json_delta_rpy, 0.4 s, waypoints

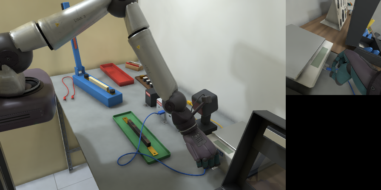R 579 -285 31, 33 8 -94, 4 -100 -7, 0, tips 18 40 106, 19 51 108, 7 44 68, -10 41 61, -21 40 55. Base. Camera 127 -727 583, 38 80 -46, 90 -43 0

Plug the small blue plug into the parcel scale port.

{"arm": {"position": {"x": 5.4, "y": 0.7, "z": 2.3}, "thumb": {"thumb_x": -0.3, "thumb_y": 2.2, "thumb_z": -1.2}, "index": {"index_x": 0.3, "index_y": -1.5, "index_z": -0.6}, "middle": {"middle_x": 0.0, "middle_y": 0.2, "middle_z": -0.2}, "ring": {"ring_x": -0.1, "ring_y": 0.1, "ring_z": -0.2}, "little": {"little_x": 0.2, "little_y": 0.0, "little_z": 0.0}}}
